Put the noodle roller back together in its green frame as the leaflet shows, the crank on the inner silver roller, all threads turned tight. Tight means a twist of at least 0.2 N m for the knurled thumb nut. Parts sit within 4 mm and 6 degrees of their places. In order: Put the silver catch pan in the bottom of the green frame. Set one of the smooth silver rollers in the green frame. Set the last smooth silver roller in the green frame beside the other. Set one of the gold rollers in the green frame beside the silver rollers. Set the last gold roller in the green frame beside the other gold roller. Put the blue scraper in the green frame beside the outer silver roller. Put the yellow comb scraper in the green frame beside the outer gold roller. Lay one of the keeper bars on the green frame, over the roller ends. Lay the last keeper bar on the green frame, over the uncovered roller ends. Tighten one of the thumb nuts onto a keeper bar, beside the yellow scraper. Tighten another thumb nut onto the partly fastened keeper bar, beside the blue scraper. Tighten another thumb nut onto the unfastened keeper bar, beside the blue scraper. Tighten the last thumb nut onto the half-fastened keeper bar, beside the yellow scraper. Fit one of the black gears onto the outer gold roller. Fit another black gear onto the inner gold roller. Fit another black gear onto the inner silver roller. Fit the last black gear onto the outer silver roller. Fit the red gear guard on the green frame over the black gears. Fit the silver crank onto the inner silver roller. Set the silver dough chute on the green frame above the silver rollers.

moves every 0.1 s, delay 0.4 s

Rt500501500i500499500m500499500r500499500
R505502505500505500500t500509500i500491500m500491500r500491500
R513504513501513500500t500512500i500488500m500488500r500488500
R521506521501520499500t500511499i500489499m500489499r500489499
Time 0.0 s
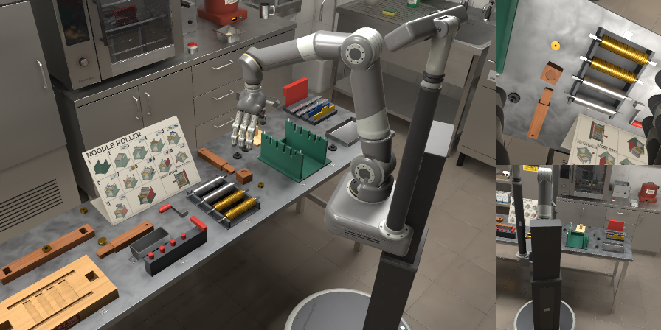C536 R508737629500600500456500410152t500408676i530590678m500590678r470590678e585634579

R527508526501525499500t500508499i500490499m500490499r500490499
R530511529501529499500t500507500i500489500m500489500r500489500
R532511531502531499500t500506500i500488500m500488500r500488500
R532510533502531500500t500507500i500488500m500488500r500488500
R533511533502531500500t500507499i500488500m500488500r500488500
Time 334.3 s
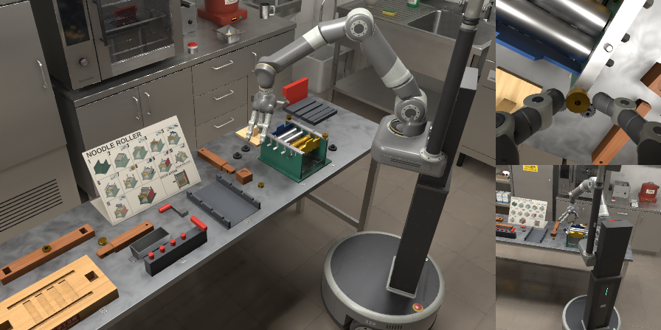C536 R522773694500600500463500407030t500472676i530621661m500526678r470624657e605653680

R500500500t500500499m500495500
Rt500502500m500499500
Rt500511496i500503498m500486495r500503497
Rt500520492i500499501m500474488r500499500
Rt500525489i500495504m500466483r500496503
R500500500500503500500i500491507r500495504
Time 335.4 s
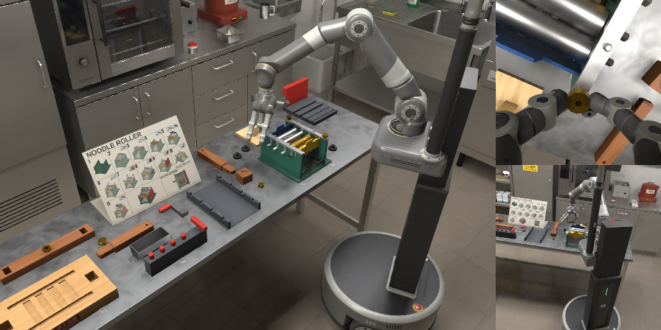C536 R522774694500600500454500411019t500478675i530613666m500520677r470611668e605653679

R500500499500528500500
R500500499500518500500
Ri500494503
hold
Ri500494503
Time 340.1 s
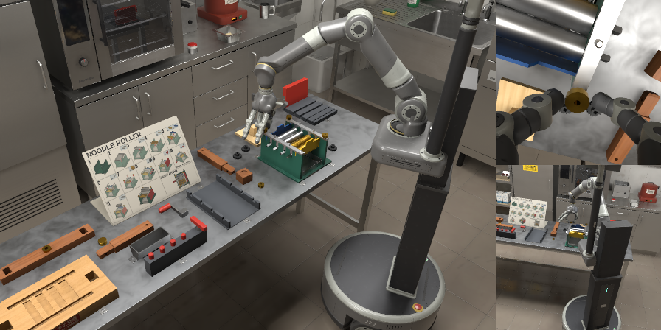C536 R522773694500600500458500409030t500472676i530623658m500525678r470623658e605653679

Rt500501500
Rt500504500m500496500
hold
Rt500501500m500500501
Rt500507498i500497503m500491497r500498502
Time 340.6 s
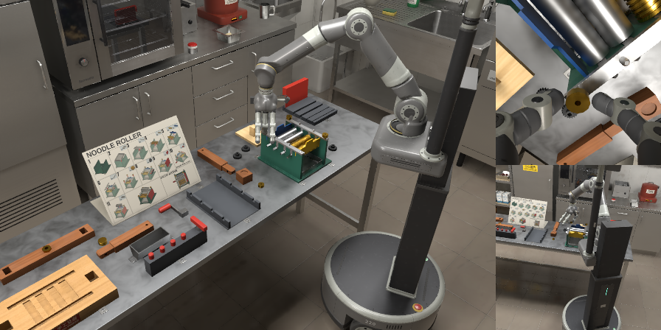C536 R522773694500600500498500400030t500472676i530625657m500525678r470626656e606653683

Rt500513495i500493506m500480492r500494505
R500500500500501500500t500517494i500493506m500475490r500491508
R500499500500516500500t500514495i500492506m500479492r500492507
R500499500500538500500i500492506m500480493r500492506
R500499500500551500500t500512496i500492506m500482493r500492506
R500500500500555500500t500511496i500492505m500482493r500494504
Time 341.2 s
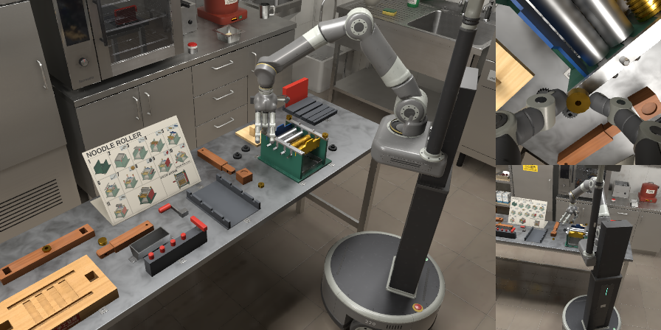C536 R522773694500600500497500400021t500477675i530622659m500521677r470623659e606653683

R500500500500555500500t500510497i500492505m500485495r500498501e496500481
R500500500500554500500t500509497i500492505m500487495
R500500499500554500500t500508498i500492505m500487496r500502499
R501500497500553499500t500507497i500493504m500489496r500505497
R501500497500538500500t500503499i500499500m500496499r500502499
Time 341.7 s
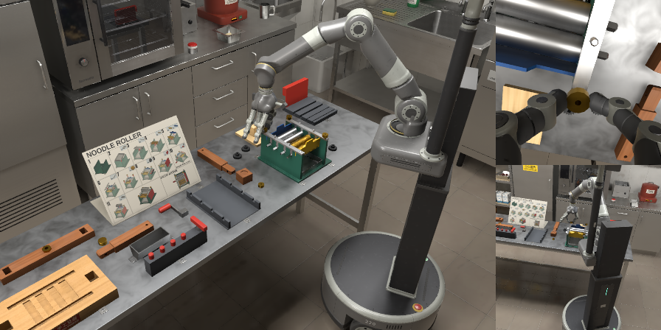C536 R522773694500600500434500425019t500477675i530610668m500520677r470608670e605653678

R500500500500516500500t500499500i500505497m500501500r500499500
Rt500499500m500502500
R500500501t500497500m500503500
Rr500497502
Ri500503498m500502500r500500501
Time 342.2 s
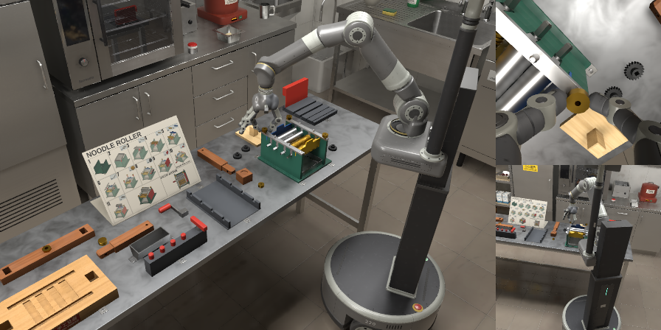C536 R522773694500600500401500511022t500476675i530600674m500521677r470607671e603653669

Ri500506496r500504498
Ri500512492m500501500r500513491
R500500500500487500500t500499500i500513490m500501500r500509494
R500500500500469500500i500511491r500513490
R500500500500460500500i500508494r500508494
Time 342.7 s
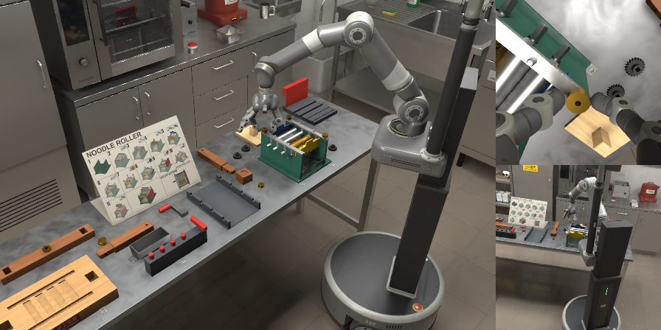C536 R522773694500600500401500512028t500473676i530606671m500524678r470604673e603653669

R501500500500458500500i500505496r500506495
R501500500500457500500m500501500r500507494
R500500501500457500500i500501499r500505496
R500500501500458500500
R500500500500459500500
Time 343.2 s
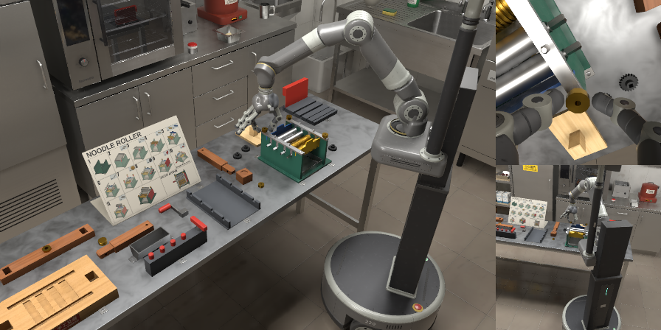C536 R522773694500600500404500473030t500472676i530621659m500525678r470618663e603653673

R500500500500471500500
R500500500500488500500r500501499
hold
hold
Rt500501500m500499500
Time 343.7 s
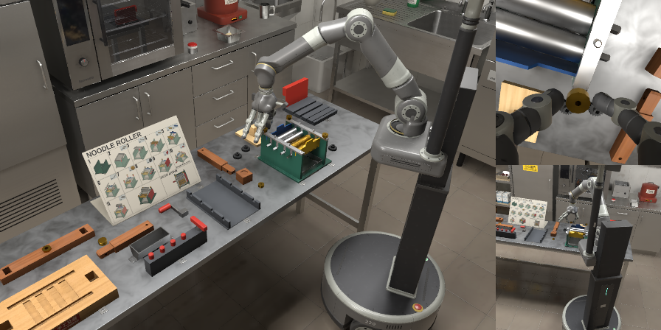C536 R522773694500600500454500411031t500472676i530624657m500526678r470624658e605653679

Rt500505500m500491500
hold
Rm500496500
Rt500501500m500498499
Rt500510496i500496504m500484493r500496503
Rt500519493i500493506m500471487r500493506
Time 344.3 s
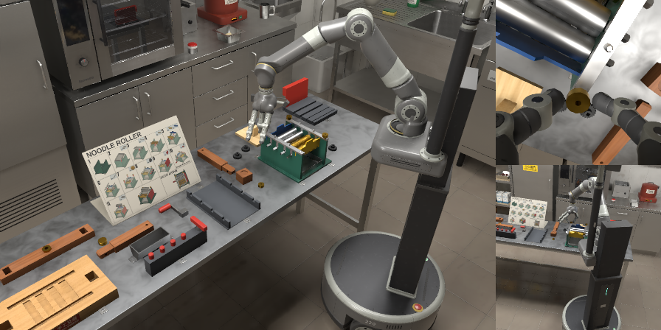C536 R522773694500600500463500407028t500473676i530624657m500524678r470625657e605653680

Rt500523490i500493506m500465483r500493506
Ri500492506r500492506
R500499500500509500500t500522491i500492506r500492506
R500499500500522500500i500492506r500492506
R500499500500529500500i500492505r500492505
R500499500500531500500i500492505r500492505
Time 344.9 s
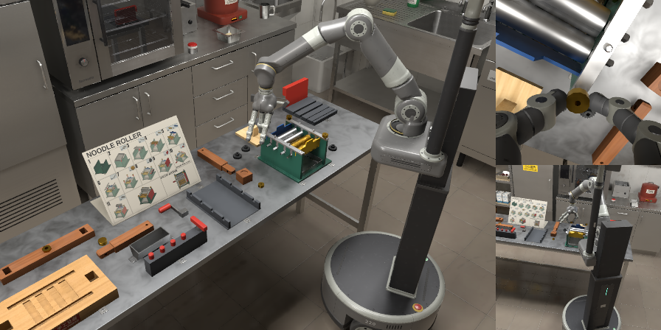C536 R522773694500600500463500407020t500477675i530619662m500520677r470619662e605653680

R500499500500531500500i500492505r500492505
R501500500500531500500t500522491i500492504r500492505
R501500500500522500500
R500500501500510500500
Ri500495502r500499500
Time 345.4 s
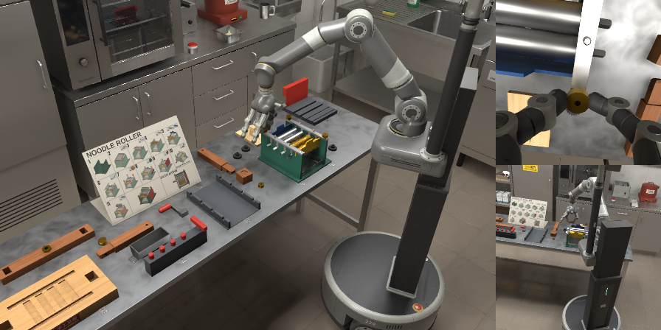C536 R522773694500600500430500429019t500477675i530607670m500519677r470607670e604653677

hold
hold
R499500503501508500500r500498501e498500494
R499500504501520500500
R499500504501519500500
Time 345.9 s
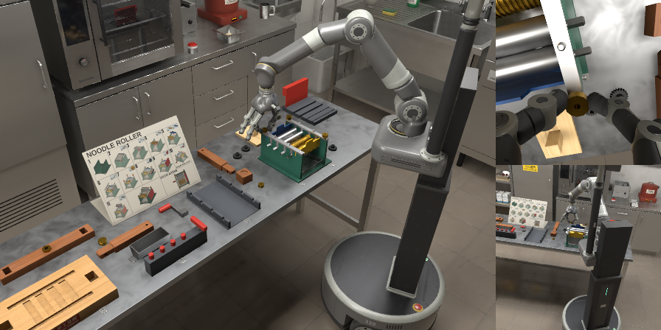C536 R522773693500600499411500454018t500477675i530598675m500519677r470599675e604653675

hold
R499500505500502500500
hold
hold
R500499505501509500500
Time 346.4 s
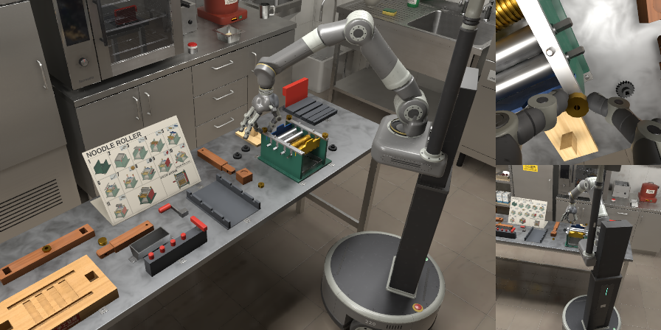C536 R522773693500600500404500473018t500478675i530595676m500519677r470597676e603653672

R500500505501521500500
R500500505501519500500
R500500504500509500500
hold
hold
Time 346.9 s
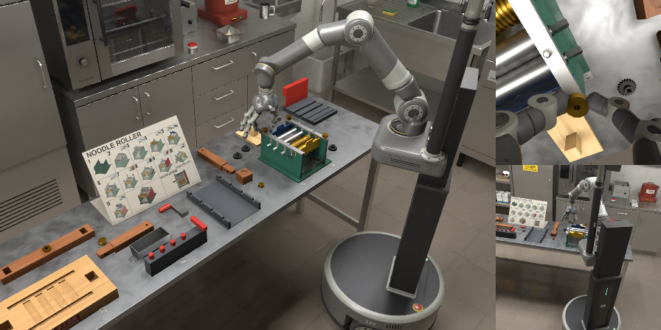C536 R522773693500600499402500480018t500478675i530595676m500519677r470597676e603653672

R500500500500500500500
hold
R500500501
hold
Rt500517493m500475489r500499500
Rt500506498m500491497
Rt500499500m500501500r500501500
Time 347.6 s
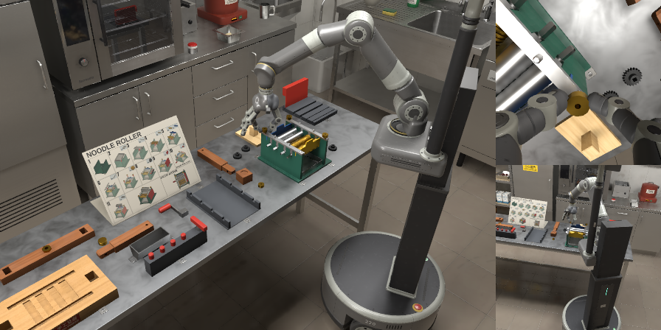C536 R522773693500600499400500497018t500477675i530595676m500519677r470597676e603653671

Rt500498500m500502500r500501500
Rt500497500m500503500
Rt500497500
hold
Rt500499500i500505497m500502500r500505497
R500500500500497500500i500516491m500502500r500515491
R500500501501479500500t500499500i500517491m500502500r500516490
R500500502501459500500i500521487r500516489
R501499501500451500500i500515489m500501500r500514489
R500499501500449500500i500510492r500511491
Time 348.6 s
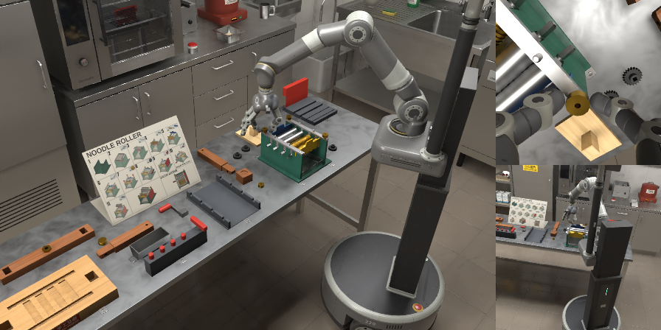C536 R522773694500600499400500497027t500473676i530596676m500523677r470598675e603653671

R500500500500449500500i500505495
R500500500500453500500i500503497r500504497
R500500500499472500500
R500500500499491500500
R500500500500499500500
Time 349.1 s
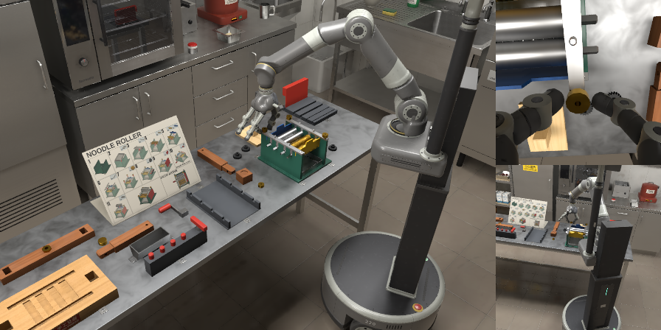C536 R522773694500600500426500432030t500472676i530621660m500525678r470621660e604652677

Ri500501500
R500500500t500504500m500497500
Rm500496500
Rt500504500
Rt500501500m500496500
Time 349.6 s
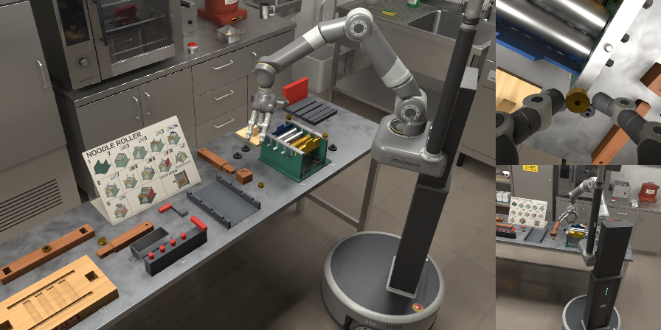C536 R522773694500600500464500407030t500472676i530624657m500525678r470625657e605653681

Rm500501500
Rt500508497i500498502m500488496r500497503
Rt500517494i500494505m500475490r500493506
Rt500524490i500492507m500466484r500493506
R500500500500502500500i500492506r500492506
R500499500500513500500t500523490i500492506r500492506
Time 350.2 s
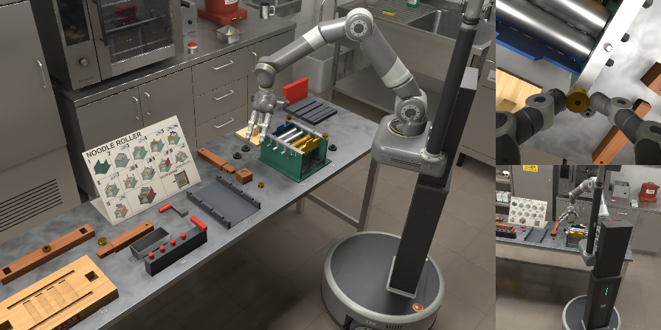C536 R522773694500600500463500407025t500475676i530625657m500522678r470625657e605653680

R500499499500525500500i500492506r500492506
R500499499500530500500i500492505r500492505
R501499500500531500500i500492505r500492505
R500499500500531500500i500493504r500492505
R500500500500529500500i500492504r500492505
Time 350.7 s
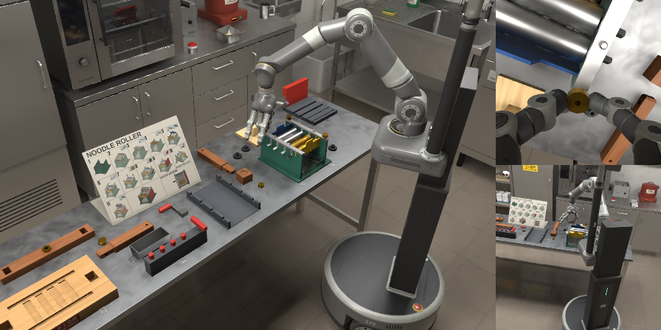C536 R522774694500600500450500413019t500477675i530614666m500519677r470614666e605653680

R500500500500518500500
R499500501501507500500i500493503
R499500503i500494503
hold
R499499503500501500500
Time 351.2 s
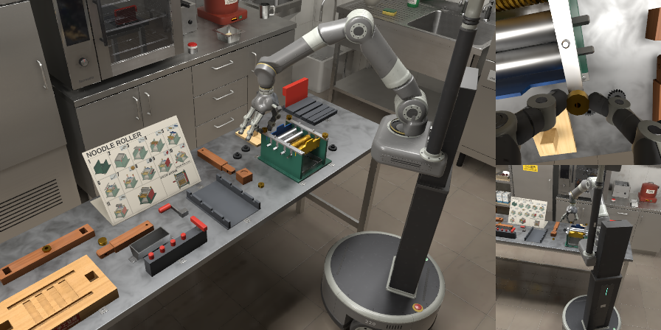C536 R522773693500600499412500452019t500477675i530602673m500519677r470602674e604652676

R499499503500512500500
R499500503500522500500
R499500504501516500500
hold
hold
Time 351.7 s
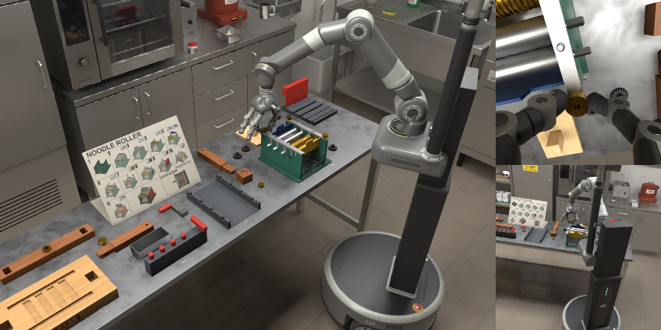C536 R522773693500600499409500457018t500477675i530595676m500519677r470600675e604652675

R499499505500513500500
R499499505500524500500e498501491
R500500505501517500500
R500500503501506500500
hold
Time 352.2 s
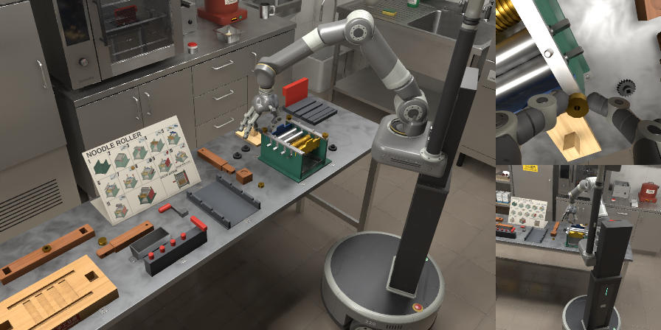C536 R522773693500600499403500477018t500478675i530595676m500519677r470600675e604652673

hold
R500500501500500500500
hold
R500500501
hold
R500500500500500500500
hold
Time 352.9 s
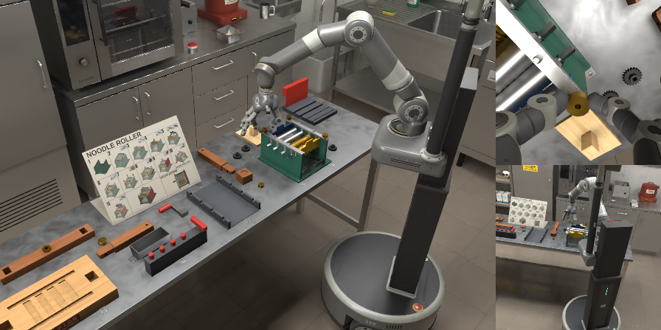C536 R522773693500600500400500497018t500478675i530595676m500519677r470600675e603653670

hold
hold
Rt500516494m500477490
Rt500505499m500493498
Rt500499500m500501500
Rt500498500m500502500
Rt500497500m500502500
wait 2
Ri500502499m500501500r500502499
R500500501500496500500i500515492m500503500r500513492
R500500502500478500500t500499500i500519489r500514491
R500500503500459500500i500522486m500503501r500513491
R500499502500452500500i500516489r500512491
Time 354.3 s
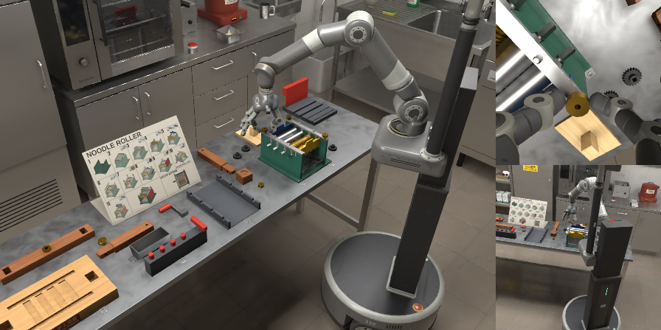C536 R522773693500600500400500497025t500474675i530595676m500522677r470600675e603653670

R500499501500451500500i500511492r500511491
R500500499500451500500t500499500i500505495r500509493
R500500500500451500500
R500500500500451500500i500502498
R500500500500456500500
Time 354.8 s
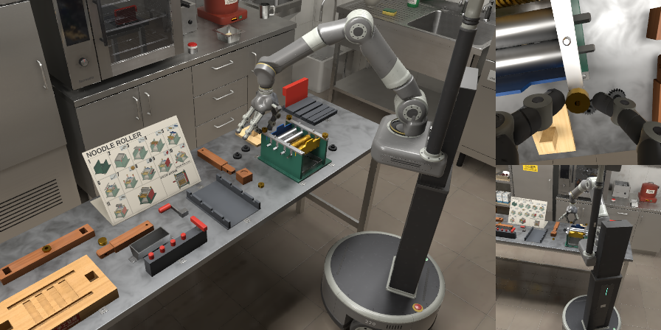C536 R522773694500600500420500440030t500473675i530621660m500526678r470618663e604653675

R501500500500474500500
hold
R500500500500499500500
Rt500504500m500495500
hold
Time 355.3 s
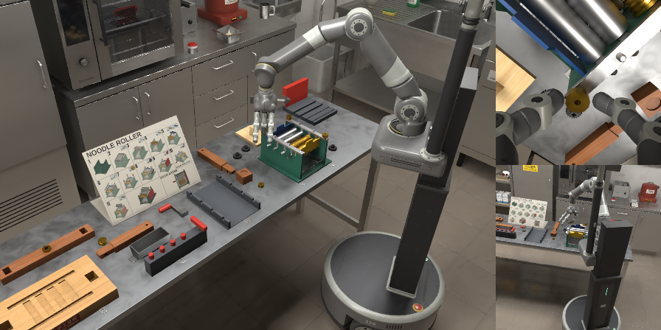C536 R522773694500600500495500400031t500472675i530624657m500526678r470624657e605653682

hold
Rt500503499i500499501m500495498
R500500500500506500500t500507498i500493506m500488496r500496503
R500500500500526500500t500510497m500484494r500492506
R500499500500545500500i500492506r500493506
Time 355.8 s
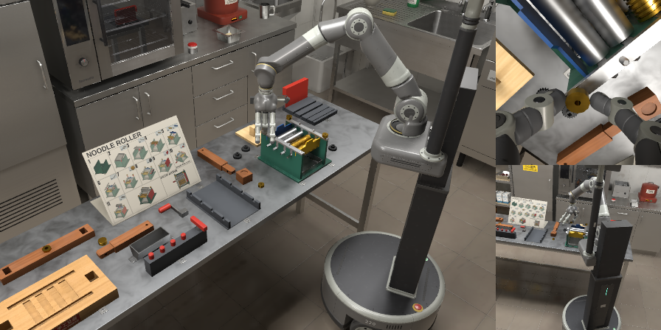C536 R522773694500600500498500400024t500475676i530624657m500522678r470624657e606653683

R500499500500553500500t500510497i500492506r500492506
R500500500500554500500i500492506r500492506e497499483
R500500500500554500500t500509497i500492505m500487495r500492506
R500500500500554500500t500508498i500492505m500489497r500492505
R500500501500554500500t500507498i500492505m500490497r500492505
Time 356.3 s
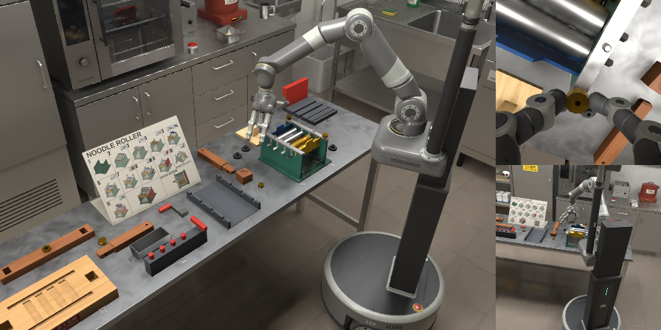C536 R522773694500600500452500412021t500476675i530617663m500520677r470618663e605653680

R500500503501549500500t500505499i500496503m500493498r500496503
R500500501500529500500t500501499i500502499m500498499r500503499
R500500500500509500500t500499500i500505497m500501500r500505497
Rt500497500m500502500
Rt500497500m500502500r500504497
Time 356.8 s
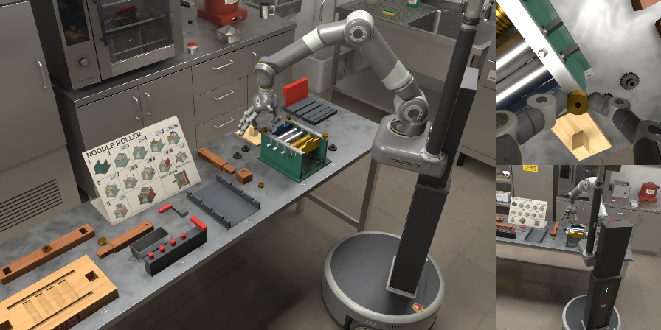C536 R522773694500600500400500495020t500476675i530605671m500520678r470605671e603653672

hold
hold
Ri500505496m500502500r500509493
R501500500500496500500i500510493
R501500500500480500500i500512491m500502500
R500499500500464500500i500510492r500507495
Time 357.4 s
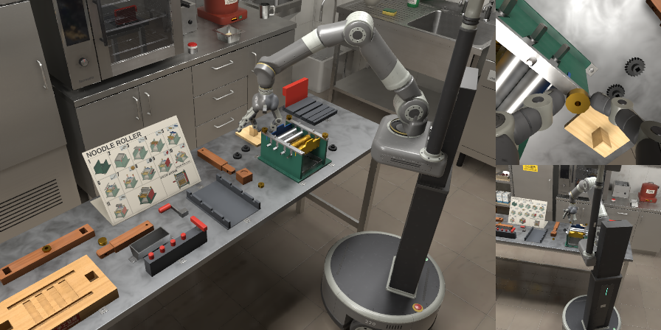C536 R522773694500600500401500512027t500473676i530609669m500523678r470609670e603653670

R500499501500458500500i500506495m500501500r500513489
R500500500500458500500i500504497r500511491
R500500500500458500500r500509493
R500500500500458500500i500501499
R500500500500458500500
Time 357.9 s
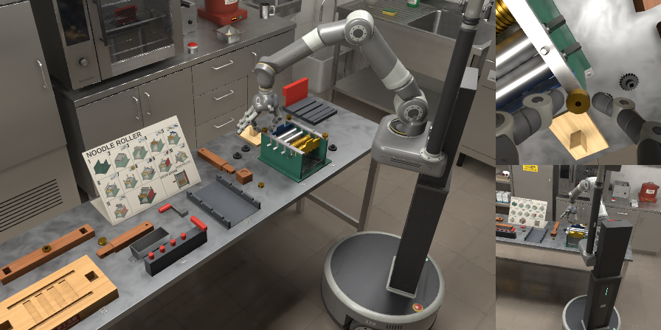C536 R522773694500600500403500474030t500472676i530621660m500525678r470614666e603653673

R500500500500462500500
R500500500500478500500i500503497
R500500500500493500500
hold
hold
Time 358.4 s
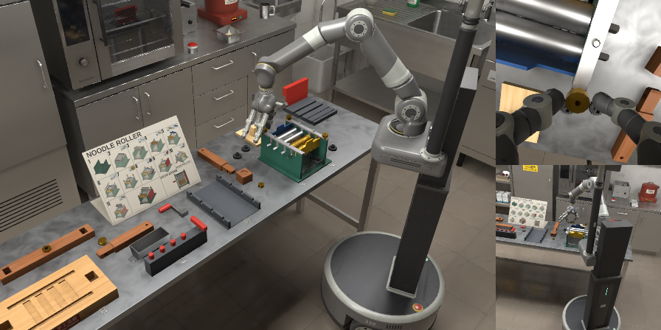C536 R522773694500600500452500412030t500472676i530623659m500526678r470623658e605652679

Rt500505500i500502498m500495500
hold
Rm500495500
Rt500499500i500503497m500495500
Rt500505498i500502498m500492497r500501499
Rt500515495i500499500m500479491r500498502
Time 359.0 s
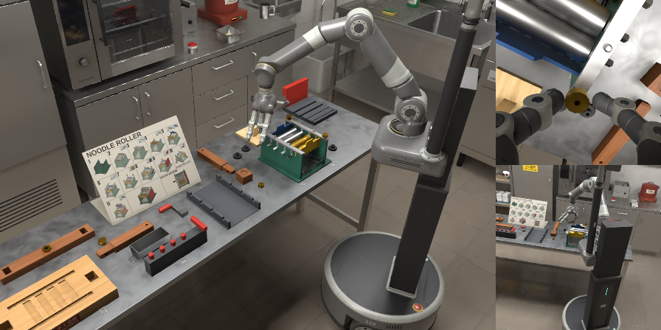C536 R522773694500600500463500407027t500474676i530622659m500524678r470623658e605653681

Rt500524490i500496503m500468484r500494505
Rt500524490i500494505m500467484r500491507
R500500500500502500500t500524490i500495504m500466484r500491507
R500499500500510500500i500496503r500494505e499500494
R500499500500516500500i500496502r500497502
R500499500500511500500i500497502m500466483
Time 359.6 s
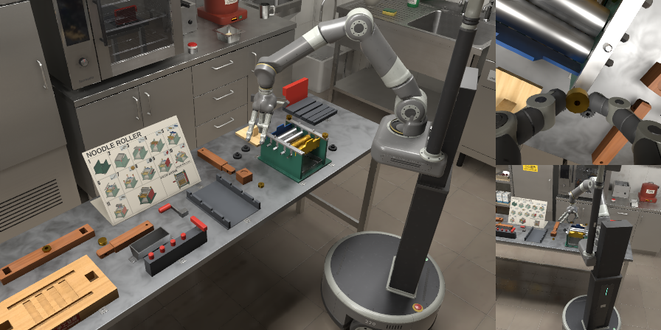C536 R522773694500600500463500407020t500476676i530617664m500520677r470621661e605653681

R500499500500504500500i500498501r500498501
Ri500495503m500467484r500497502
hold
R500500500500502500500i500495503r500496502
R500500500500511500500i500496502r500499501
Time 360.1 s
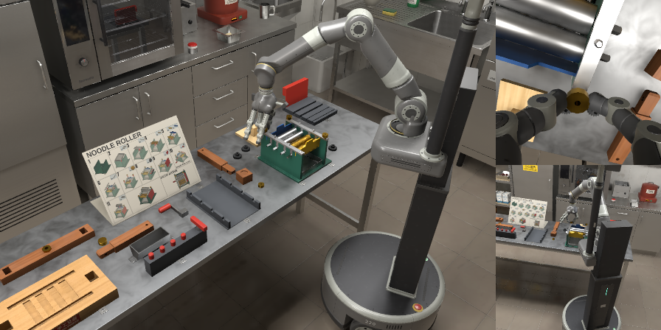C536 R522773694500600500448500415019t500477675i530609670m500519677r470609670e605653679

R500499500500517500500
R500499499500512500500i500498501r500499501
Ri500497501r500502499
hold
hold
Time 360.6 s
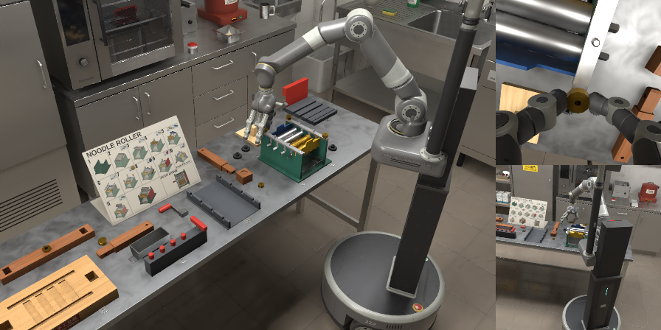C536 R522773694500600500442500419018t500477675i530603673m500519677r470605672e605653678

R500500500500510500500i500496501
R500500500500518500500
R501500499500514500500
hold
hold
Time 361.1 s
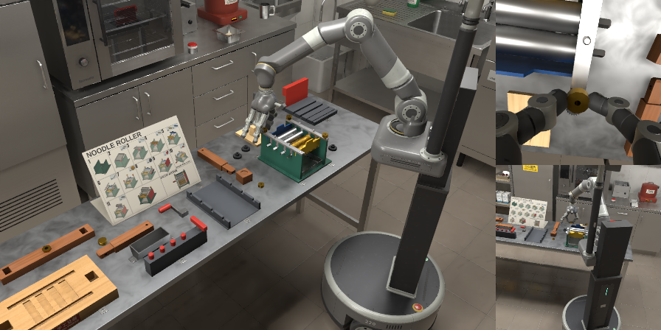C536 R522773694500600500433500426018t500477675i530598675m500519677r470606672e605653678

Rt500517493m500474488r500501499
Rt500506498m500491497r500501500
Rt500499500m500501500
Rt500498500m500502500r500501499
R500500500t500497500m500503500
hold
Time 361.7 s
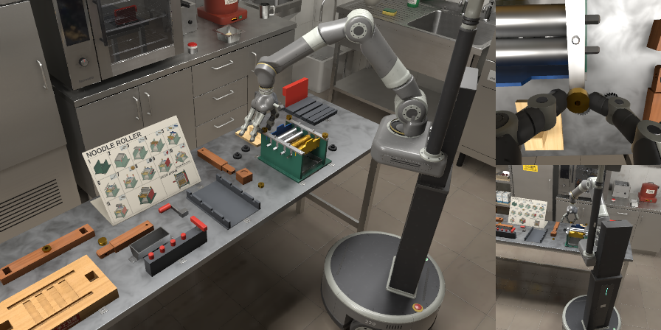C536 R522773694500600499422499437019t500477675i530595676m500520677r470605672e604652676

Rt500498500i500502499m500503500r500502499
hold
R500499500i500507497r500504498
R500494500i500517491m500501500r500510493
R500488499t500496500i500520488m500505500
R500485496500497500500t500495500i500519487m500506500r500506495
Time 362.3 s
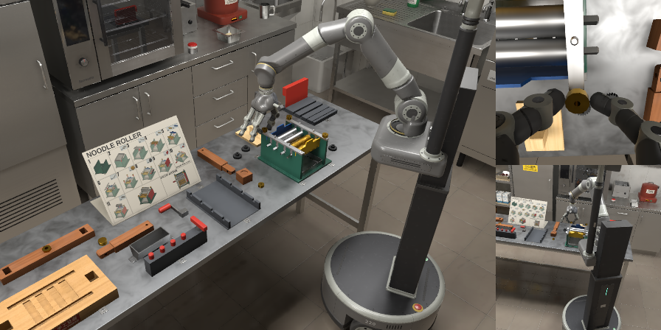C536 R522773694500600499422500438028t500473676i530595675m500524678r470607671e604653676

R500485492500494500500i500513491r500505496
R499488487500492500500t500497500i500508493r500505496
R498493482500489499500i500504496r500507494
R497499477500485499500i500502498r500505496
R497505474499483500500r500505496
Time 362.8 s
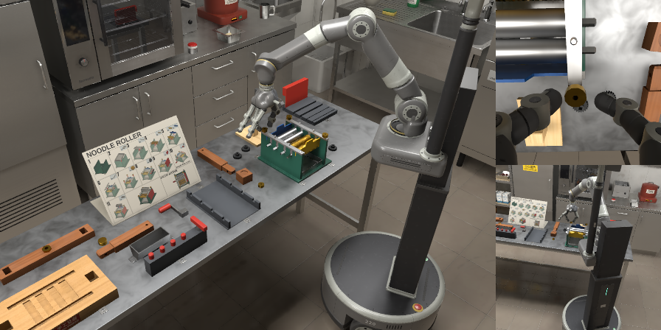C536 R522768693500600499424499435037t500469676i530618662m500529678r470614666e606651676

R498511473499483500500i500501499
R498514474499483500500r500505496
R497518473499483500500r500504496
R497521473499483500500i500501500
R498522473500483501500
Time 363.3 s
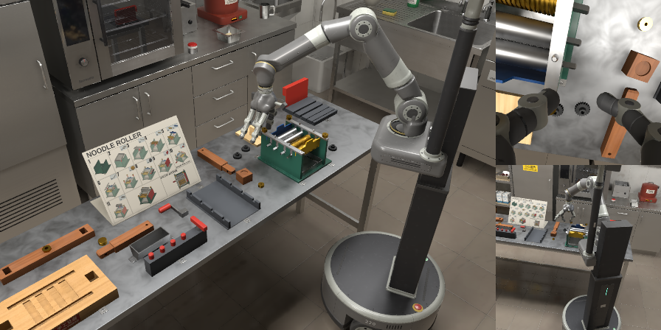C536 R521768680500600499445499416041t500467676i530624657m500531678r470621661e606651673

R498522474500483501500
R498521474499483501500
R497522473499483501500
R497522473499483501500
R498522473499483500500
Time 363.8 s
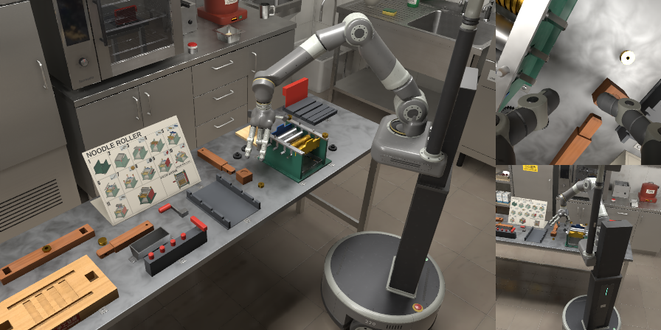C536 R520778666501600498473499404041t500467676i530626656m500531678r470624657e602654672

R497521475499484500500
R498519477499485501500
R499516480499487501500
R499513484499490501500
R499507491
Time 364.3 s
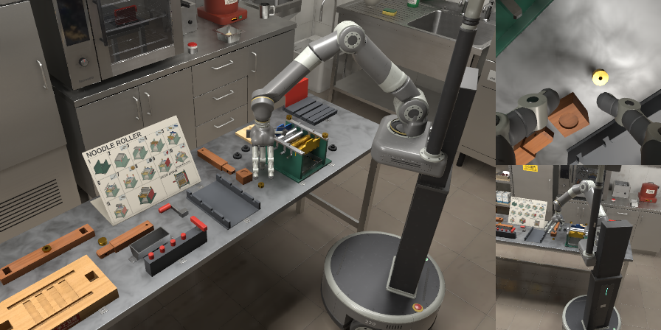C536 R518792650502600497508497400041t500467676i530625657m500531678r470624657e593662669

R499502498500499500500
hold
hold
hold
hold
